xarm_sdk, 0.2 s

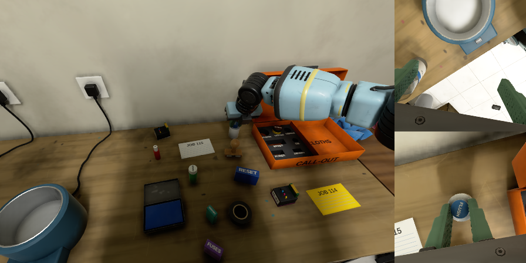R 689 -238 870, 38 0 -92, -2 -100 0, 23. L 341 379 1051, 0 0 -100, -76 -65 0, 110. Base. Head -9 43. Camera 197 -12 1313, 72 -11 -68, -15 -99 0
right.set_servo_cartesian([689.0, -237.6, 869.7, -179.8, -22.5, -1.2])
right.set_gripper_position(177)
left.set_servo_cartesian([340.6, 379.4, 1051.2, -179.9, 0.3, -49.2])
left.set_gripper_position(850)
base.move(0.0, 0.0, 0.0)
head.move(-8.6, 43.0)

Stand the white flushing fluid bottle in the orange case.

right.set_servo_cartesian([686.1, -237.2, 883.7, -179.8, -22.5, -1.2])
right.set_gripper_position(155)
